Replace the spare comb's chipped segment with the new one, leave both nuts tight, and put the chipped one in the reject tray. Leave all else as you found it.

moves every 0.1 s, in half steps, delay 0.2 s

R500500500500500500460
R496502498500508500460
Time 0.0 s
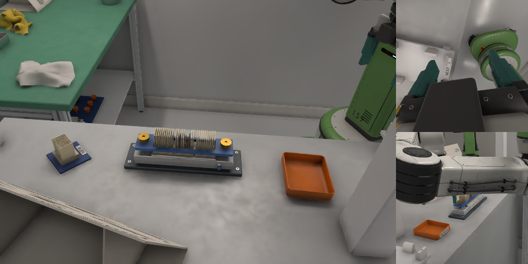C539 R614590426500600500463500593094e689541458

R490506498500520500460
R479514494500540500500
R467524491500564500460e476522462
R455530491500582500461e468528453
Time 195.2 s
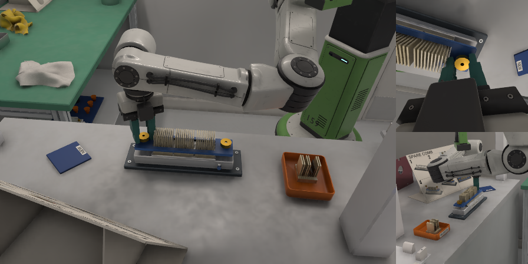C539 R470629402500600500403500477027e552578393

R500500500500612500500
R500500500500612500500e500486497
R500500500500612500500
R500500500500612500500
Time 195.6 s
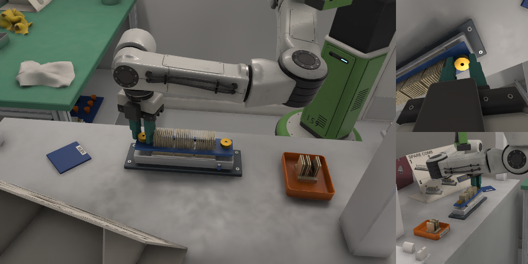C539 R470629402500600500416500555027e552575393

R500500500500610500500e503486497
R500500500500610500500
R500500500500612500500
R500500500500612500500e503484497
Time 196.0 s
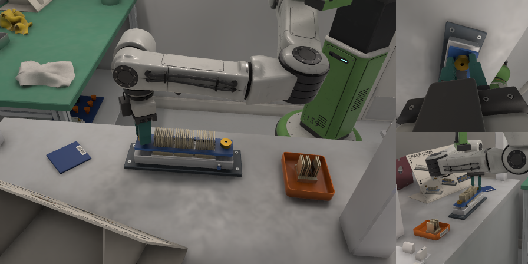C539 R470629402500600500481500598027e552572392

R500500500500612500500
R500500500500612500500
R500500500500612500500
R500500500500612500500
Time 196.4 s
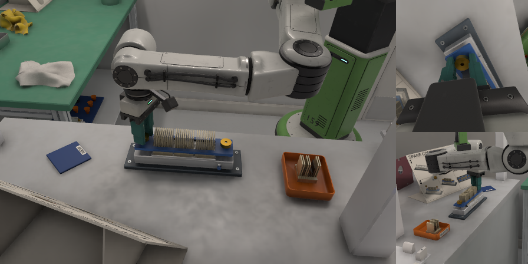C539 R470629402500600500558500581027e552570392

R500498500500612500500
R500498500500612500500
R500498500500610500500
R500498500500610500500
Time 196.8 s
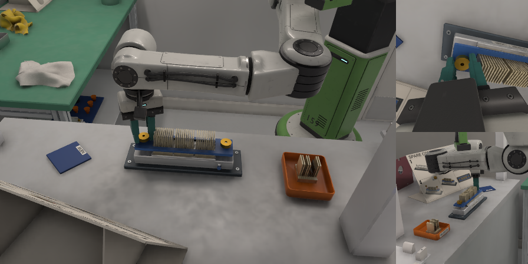C539 R470629402500600500600500504027e552570392

R500498500500612500500
R500498500500612500500
R500498500500608500500
R500498500500576500500
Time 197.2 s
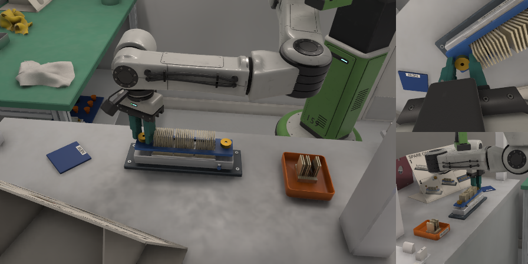C539 R470629402500600500579500439027e552570392

R500498500500534500500
hold
hold
R500498500500500500510
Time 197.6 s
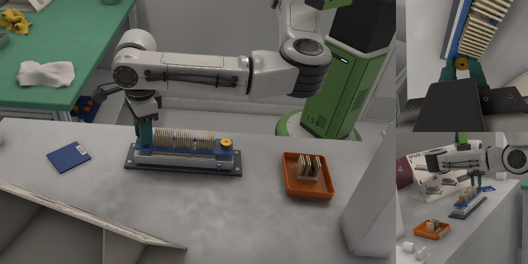C539 R470629402500600500545500411027e552570392

R500498500500500500506
hold
hold
hold
R500486500
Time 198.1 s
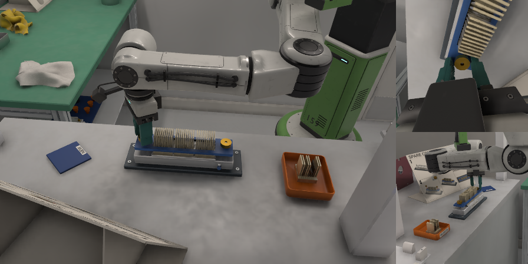C539 R470629402500600500545500411036e552569392

R500468500e500502500
R500460500e500500500
R501466502500496500500e497494500
R500478500500460500500
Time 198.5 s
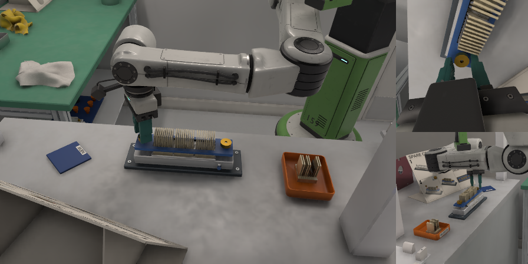C539 R470624402500600500545500411033e552569392

R500492500500414500500
R500498500500388500500e498508501
R500500500500380500500e497496500
R500500500500380500500
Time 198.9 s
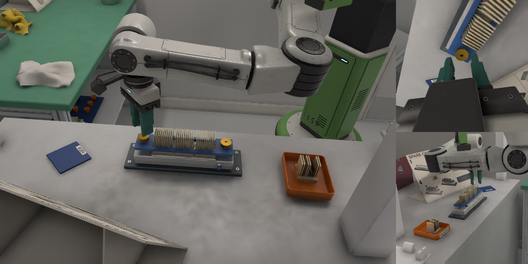C539 R470621402500600500583500444033e552570392

R500500500500380500500e500502500
R501498502500378500500
R501498502500378500500
R500500500500380500500e497514503
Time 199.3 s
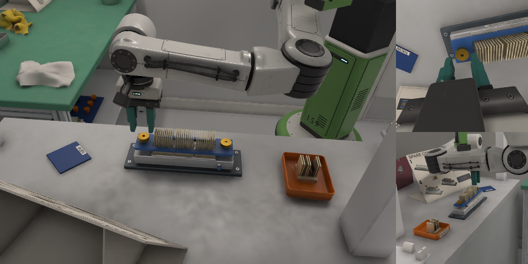C539 R470621402500600500599500517033e552570392

R500500500500380500500
R500500500500378500500e498508501
R501500502500378500500
R500498500500380500500
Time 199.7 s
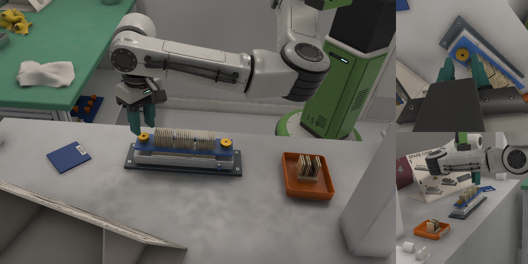C539 R470621402500600500550500586033e552573392

R498500501500380500500e497512503
R500500500500380500500
R500498500500378500500
R500498500501378502500e498518504
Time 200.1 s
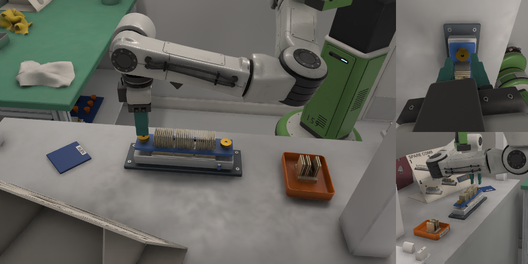C539 R470621402500600499466500594033e551576393

R501500502501380502500
R503500500500380500500
R500500500500380500500e494518505
R500500500500378500500
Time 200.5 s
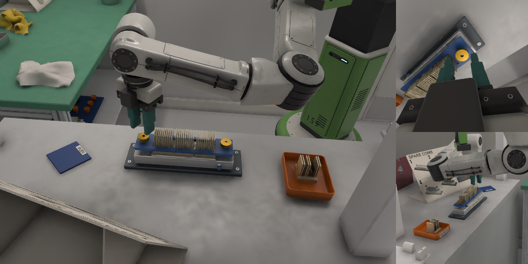C539 R470621402499600500406499535033e551580394

R500498500500378500500e497518505
R500500503500380500500
R498500501500384500500e495520507
R500516500500418500500e503512503
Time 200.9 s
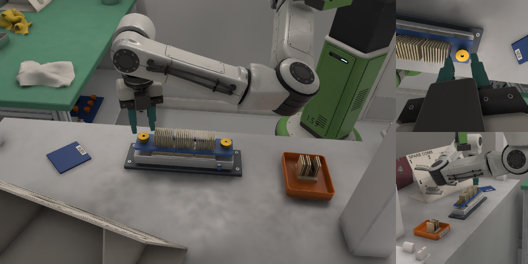C539 R470621402500600500413500450033e550584395

R500530500500464500500e509498498
R500536500e512492495
R500532500e510494497
R502520499
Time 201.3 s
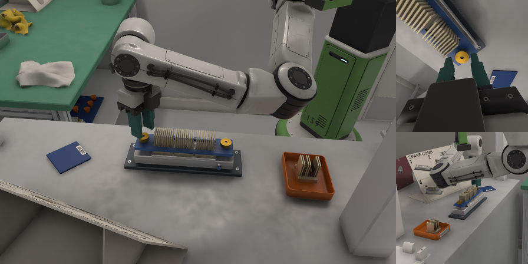C539 R470625402500600500446500416033e551585395

R502508499
hold
hold
R500500503500500500467
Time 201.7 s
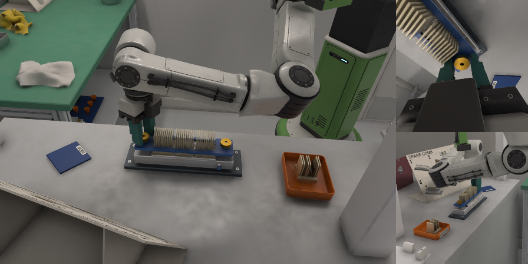C539 R470629402500600500445500416033e551585395

hold
R500498500
hold
hold
hold
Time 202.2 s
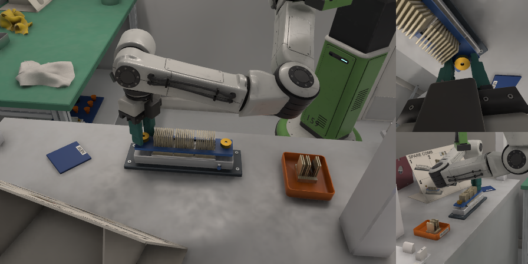C539 R470629402500600500446500416032e551585395

R500500500498502501500
R500500500498536501500
R500500500500578500500
R500500500500604500500e502478493
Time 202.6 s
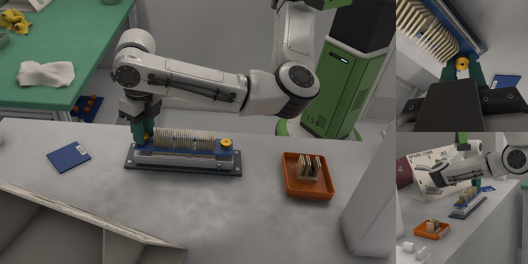C539 R470629402500600500443500418025e551585395

R500500500500610500500
R500500500500612500500
R500500500500612500500e499480496
R500500500500612500500
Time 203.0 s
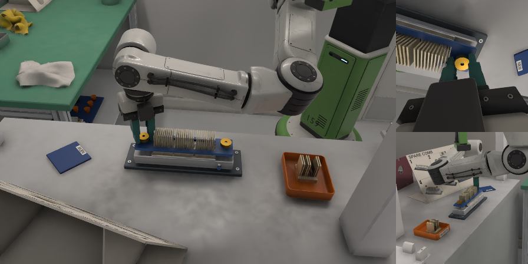C539 R470629402500600500401500487025e552581394

R500500500500612500500e503478495
R500500500500612500500
R500500500500612500500
R500500500500612500500e500484497
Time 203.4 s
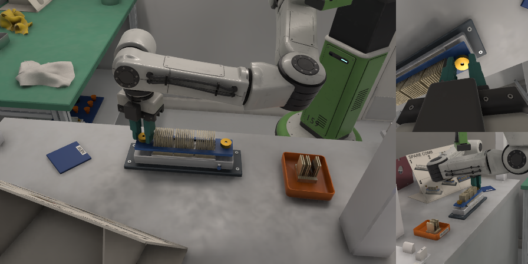C539 R470629402500600500422500563025e552577393

R500500500498612501500
R500500500498610501500
R500500500500610500500e500484497
R500500500500612500500
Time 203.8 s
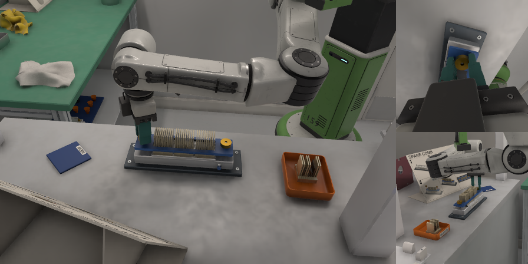C539 R470629402500600500482500598025e552574393

R500500500500612500500
R500500500500612500500e499488498
R500498500498612501500
R500498500498612501500
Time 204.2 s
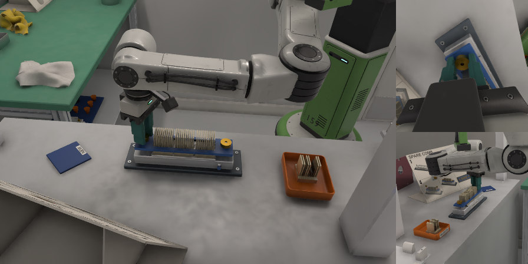C539 R470629402500600500558500582025e552572392

R500498500498612501500e499488498
R500498500498612501500
R500498500498612501500
R500498500498610501500
